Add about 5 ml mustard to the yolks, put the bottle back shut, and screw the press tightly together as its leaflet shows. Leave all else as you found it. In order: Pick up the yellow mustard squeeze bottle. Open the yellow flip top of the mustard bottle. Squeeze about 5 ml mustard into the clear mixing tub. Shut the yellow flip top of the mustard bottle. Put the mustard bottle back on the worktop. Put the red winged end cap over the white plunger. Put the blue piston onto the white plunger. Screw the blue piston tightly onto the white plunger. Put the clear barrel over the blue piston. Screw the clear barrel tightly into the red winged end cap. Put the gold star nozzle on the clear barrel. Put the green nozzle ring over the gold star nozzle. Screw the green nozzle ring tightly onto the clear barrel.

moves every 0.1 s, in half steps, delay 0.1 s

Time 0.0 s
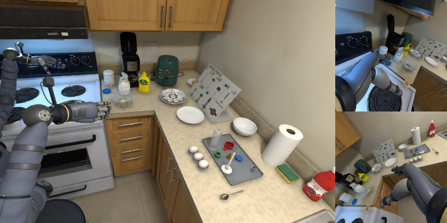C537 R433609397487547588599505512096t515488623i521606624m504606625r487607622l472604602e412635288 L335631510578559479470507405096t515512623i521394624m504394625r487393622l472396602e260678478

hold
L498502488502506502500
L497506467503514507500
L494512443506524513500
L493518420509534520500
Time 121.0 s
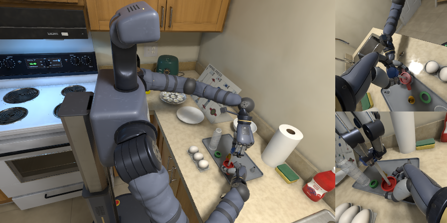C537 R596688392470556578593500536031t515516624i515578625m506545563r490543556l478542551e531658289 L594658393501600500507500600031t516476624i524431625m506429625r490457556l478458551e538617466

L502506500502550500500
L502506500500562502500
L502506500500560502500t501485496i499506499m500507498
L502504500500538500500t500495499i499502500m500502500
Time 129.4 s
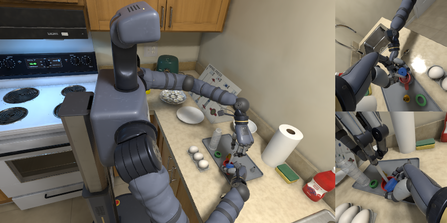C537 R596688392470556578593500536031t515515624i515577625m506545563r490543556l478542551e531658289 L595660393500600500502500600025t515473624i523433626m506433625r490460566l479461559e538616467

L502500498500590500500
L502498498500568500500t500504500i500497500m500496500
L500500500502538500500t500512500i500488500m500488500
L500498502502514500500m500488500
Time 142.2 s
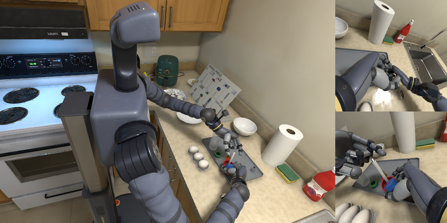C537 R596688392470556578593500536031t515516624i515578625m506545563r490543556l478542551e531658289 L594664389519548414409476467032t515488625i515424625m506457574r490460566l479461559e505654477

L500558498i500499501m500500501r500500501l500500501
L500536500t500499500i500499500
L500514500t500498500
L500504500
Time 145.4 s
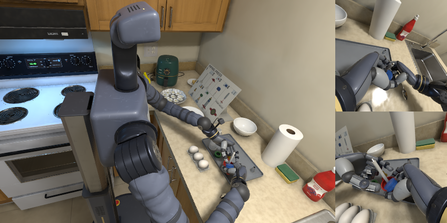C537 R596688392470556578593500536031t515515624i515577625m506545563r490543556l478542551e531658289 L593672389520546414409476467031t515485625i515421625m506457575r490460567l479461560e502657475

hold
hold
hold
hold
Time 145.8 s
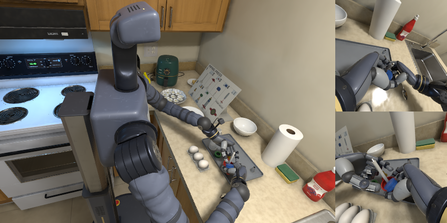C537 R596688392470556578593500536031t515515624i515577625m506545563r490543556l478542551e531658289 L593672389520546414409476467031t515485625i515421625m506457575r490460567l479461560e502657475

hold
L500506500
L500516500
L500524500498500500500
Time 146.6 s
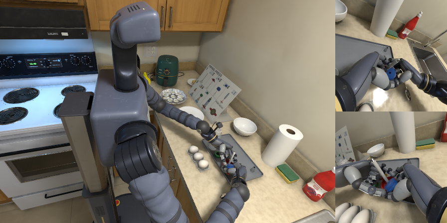C537 R596688392470556578593500536031t515515624i515577625m506545563r490543556l478542551e531658289 L593679389520545413409476466031t515485625i515421625m506457575r490460567l479461560e499660474

L500514500t500496500i500504500
L502508500t500488500i500512500
Lt500495500i500506500
Ri502478495 L500502500t500494499i500505499m500500499r500500499l500500499
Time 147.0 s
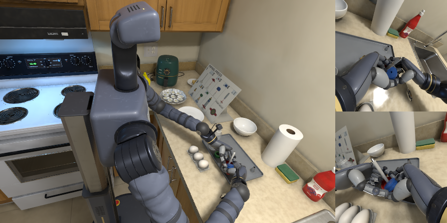C537 R596688392470556578593500536031t515516624i515578625m506545563r490543556l478542551e531658289 L594681389521546413410475465020t515478625i515428626m506457575r490460566l479461560e499661473

Lt501491498i501509498m500500497r500500497l501500497
Lt501485496i502515496
L500502500m500500497r500500497
Lt500490498i501511498m500500497r500500497l501499497
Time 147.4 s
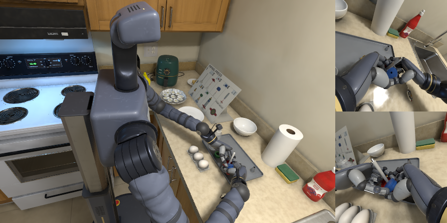C537 R596688392470556578593500536031t515515624i515577625m506545563r490543556l478542551e531658289 L594681389521546413410475465017t515476624i516430625m506457572r490460563l479461557e499661473

Lt500488498i501513498m500500497
Lt500486497i501514497m500500497r500500497
Lt501485496i502516496m500500497r500500497l500500498
Lm500500497l500500498
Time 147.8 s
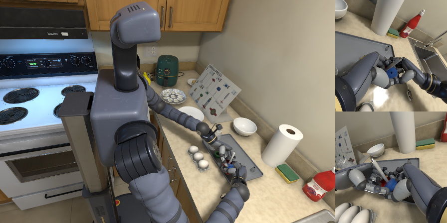C537 R596688392470556578593500536031t515515624i515577625m506545563r490543556l478542551e531658289 L594681389521546413410475465017t515476624i515430625m506456568r490460560l479460555e499661473

Lt501488497i502514497m500500497r500499497l500500498
Lt500495499i501507499m500500497l500499498
L500494498
L498484498m500499498r500499499
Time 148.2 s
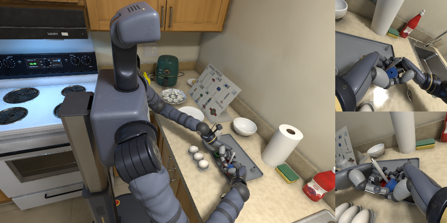C537 R596688392470556578593500536031t515515624i515577625m506545563r490543556l478542551e531658289 L593681389521546413410475465018t515476624i516429625m506456564r490459557l479459552e499661473

L500474498r500498499l500499499
L500468500
L500454500e514486512
L502440500e520480513
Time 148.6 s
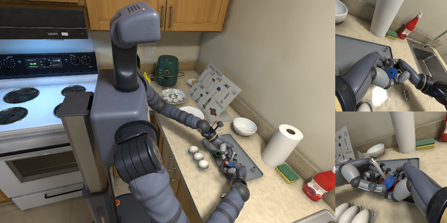C537 R596688392470556578593500536031t515515624i515577625m506545563r490543556l478542551e531659289 L593672389521546413410475465019t515477624i516430625m506455563r490458556l478458551e501659474

L502428500e523478511
L500422500e525478510
L500432500t500493499e523480507
L500450498e518484505
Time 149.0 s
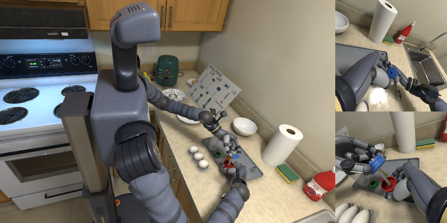C537 R596688392470556578593500536031t515515624i515577625m506545563r490543556l478542551e531658289 L593658388521546413410475465019t515477624i516430625m506455563r490458556l478458551e506654476

L500472500
L500490500t501494499
hold
hold
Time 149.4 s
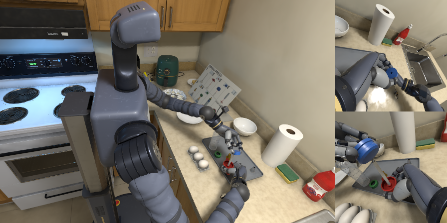C537 R596688392470556578593500536031t515515624i515577625m506545563r490543556l478542551e531658289 L593654388521546413410475465019t515477624i516430625m506455563r490458556l478458551e507653476

hold
hold
hold
hold
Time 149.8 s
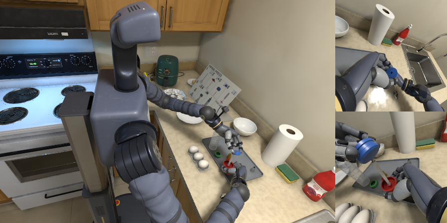C537 R596688392470556578593500536031t515515624i515577625m506545563r490543556l478542551e531658289 L593654388521546413410475465019t515477624i516430625m506455563r490458556l478458551e507653476

hold
hold
hold
L497490506508508503500
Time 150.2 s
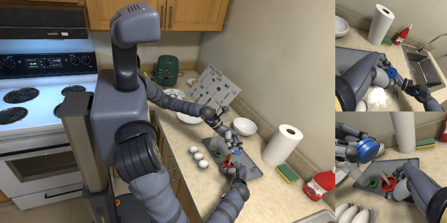C537 R596688392470556578593500536031t515515624i515577625m506545563r490543556l478542551e531658289 L593654388521546413410475465019t515477624i516430625m506455563r490458556l478458551e507653476

L492482515518518505500
L484494528535532509500t501493499
L474514537553548512500t501491499i500509498r499499500
L472520542561556509500t501489498i500511497
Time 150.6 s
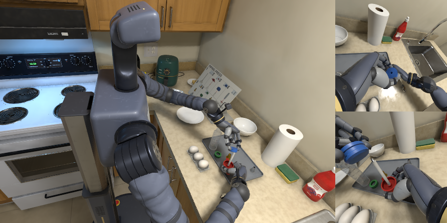C537 R596688392470556578593500536031t515515624i515577625m506545563r490543556l478542551e531658289 L589655394498567426405476481019t515477624i516430625m506455563r490457556l478458551e514640483

L469522544562556507500t501487497i501513497r499499499
L466524542563554501500t501486496i502514496
L464526539563556497500t502484496i503516496
L464526537564556491500t501484496
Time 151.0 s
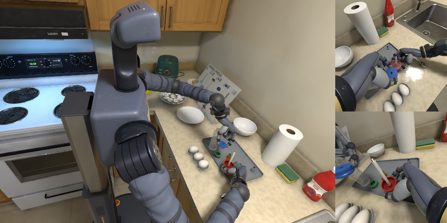C537 R596688392470556578593500536031t515515624i515577625m506545563r490543556l478542551e531658289 L580661405475592471403477511018t516476624i515431625m506455563r490457556l478458551e521628486

L462528537563554487500i502515496
L460530539559554482500t500487497i501513497
L458530540558554478500t501485496i502514496
L456532542556554474500t501487497i502513497e493478517
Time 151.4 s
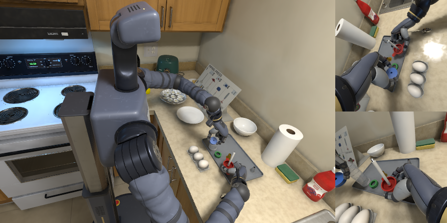C537 R596688392470556578593500536031t515515624i515577625m506545563r490543556l478542551e531658289 L572668416487596524411478540018t515476624i515431625m506455563r490457556l478458551e523622487

L455534546555552470500t501485496i502515496
L457542560552548465500t501484496
L458548579548542464500
L463550592541534468500
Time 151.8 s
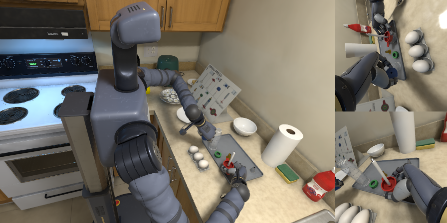C537 R596688392470555578593500536031t515515624i515577625m506545563r490543556l478542551e531658289 L564676431525578558424479562018t515476624i515431625m506455563r490457556l478458551e514621495

L468552596533526470500
L474552597529522470500t501487497i502513497e408500551
L477548592528520472500t501489498i502511498e413496544
L482540572522516477500t500494499i501506499e431498528
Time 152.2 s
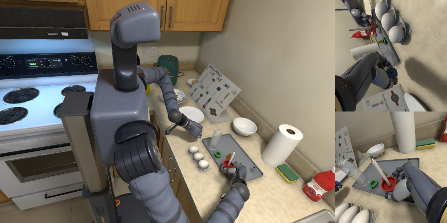C537 R596688392470556578593500536031t515515624i515577625m506545563r490543556l478542551e531658289 L559686452551554567431479570018t515476624i515430625m506455563r490457556l478458551e495621507

L487534551514512484500t500493499i501507499
L494530527507508491500t500494499i501507499
L497526510505504497500
L500522502502500498500
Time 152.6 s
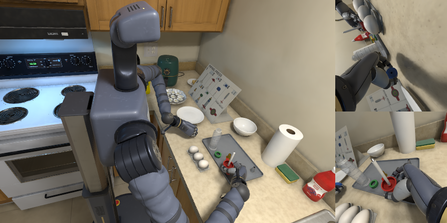C537 R596688392470556578593500536031t515515624i515577625m506545563r490543556l478542551e531658289 L557693459560545567435479573019t515477624i516430625m506455563r490457556l478458551e488623509

L502518500
L502510500r500500501
hold
hold
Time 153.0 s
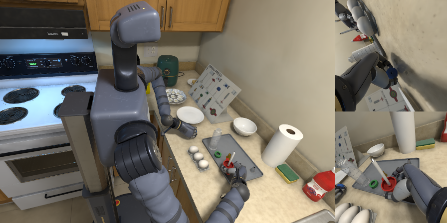C537 R596688392470556578593500536031t515515624i515577625m506545563r490543556l478542551e531658289 L557695460560544567434479572019t515477624i516430625m506455563r490457557l478458551e488624508

hold
Lt500496499i500504499
Lt500499500i500501500
Lt500501500i500499500
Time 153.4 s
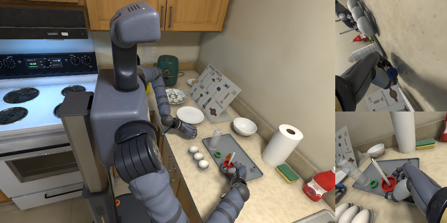C537 R596688392470556578593500536031t515515624i515577625m506545563r490543556l478542551e531658289 L557695459560544567434479572020t515477624i515430625m506455563r490457557l478458551e489624508

Lt500502500i500498500
Lt500504500i500496500
Lt500505500i500494500m500500501r500501501l500500501
Lt500506500i500493500m500501505r500500502l500501501
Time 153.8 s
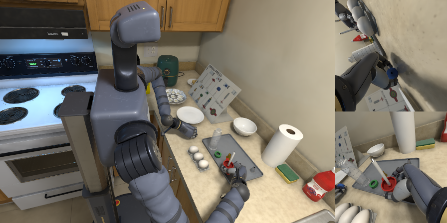C537 R596688392470556578593500536031t515515624i515577625m506545563r490543556l478542551e531658289 L557695459560544567434479572025t515481624i515426626m506455563r490457557l478458551e489624508

Rt499521497i503479496 Lm500500506r500503504l501502505
Lt500503500m500500506r500501503l500501503
Lm500500506r500503504l501502504
L500500500498500502500m500501505r500502503l501502503
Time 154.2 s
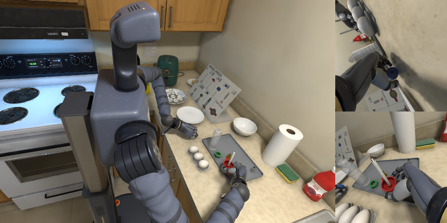C537 R596688392470556578593500536031t515515625i516577625m506545563r490543556l478542551e531658289 L557695459560544567434479572032t515485624i515421626m506456570r490459561l478460555e489624508

L502498500491498507500r500502503l501501503
L504496503484494514500r500500502
L503494505475492523500r500500502
L503494505468492528500l500500501
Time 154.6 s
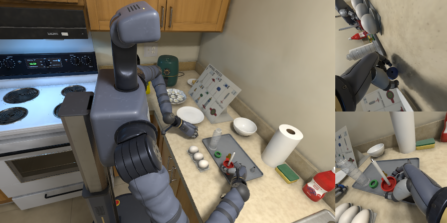C537 R596688392470556578593500536031t515515625i516577625m506545563r490543556l478542551e531658289 L557695460552558563434481572032t515486624i515421626m506457574r490461564l479461558e487620510

L506494503465492529500r500499501l500500501
L507494505467492530500r500499501e498458512
L507494505467492530500e498456512
L505496505465494529500e499460508
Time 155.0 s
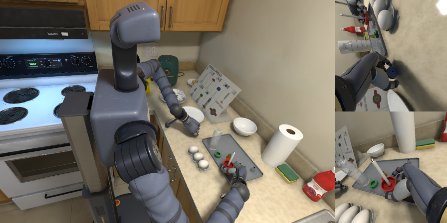C537 R596688392470556578593500536031t515515625i516577625m506545563r490543556l478542551e531658289 L557695460533581548433484573032t515486624i515421626m506457574r490460566l478461559e486611512

L505496505465494529500
L505496507465492529500
L505496505467494530500
L505498505468494528500
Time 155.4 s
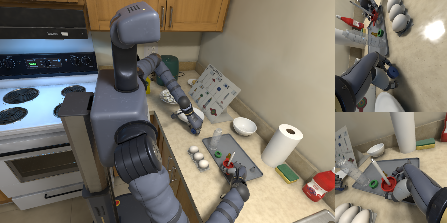C537 R596688392470556578593500536031t515515625i516577625m506545563r490543556l478542551e531659289 L558694461512596526433488573032t515486624i515421626m506457574r490460566l478461559e488603513

L505498505470494526500e517478496
Rt500522496 L505498505472496524500e508498497
L505500505470496526500e502516498
L503502505467496530500
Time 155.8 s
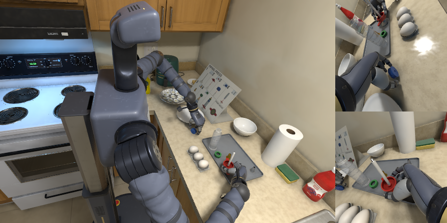C537 R596688392470556578593500536031t515515625i516577625m506545563r490543556l478542551e531658289 L558694461489599501432492573032t515486624i515421626m506457574r490460566l478461559e490602513

L505500505465496529500
L507500505465496529500
L505500505465498529500
L506500503463498529500
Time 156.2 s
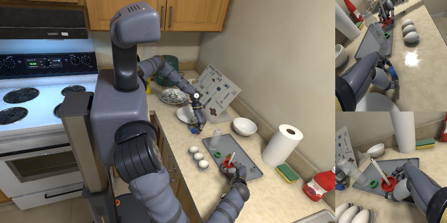C537 R596688392470556578593500536031t515515625i516577625m506545563r490543556l478542551e531658289 L559694461471593479432495573032t515486624i515421626m506457574r490460566l478461559e493609511

L505502505463498529500
L505504505465498529500
L505504505470498526500
Rt501521496 L504502503477500521500e520540477
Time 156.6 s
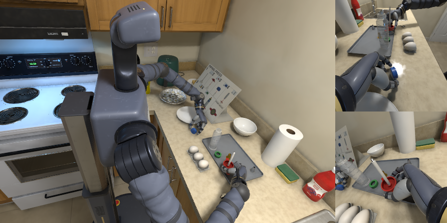C537 R596688392470556578593500536031t515515625i516577625m506545563r490543556l478542551e531658289 L559694461453577456431500573032t515486624i515421626m506457574r490460566l478461559e500618506

L502502500486500512500
L500502500495500505500
hold
hold
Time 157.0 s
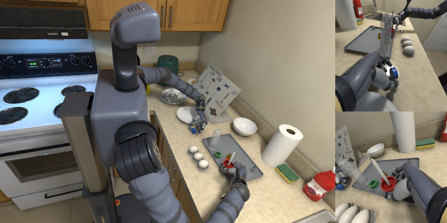C537 R596689392470556578593500536031t516515625i516577625m506545563r490543556l478542551e531658289 L559694461449571451431501573032t515486624i515421626m506457574r490460566l478461559e502622503

hold
L498500502e494506501
L495500503t500496500i500504500e490508503
Lt500488500i500512500
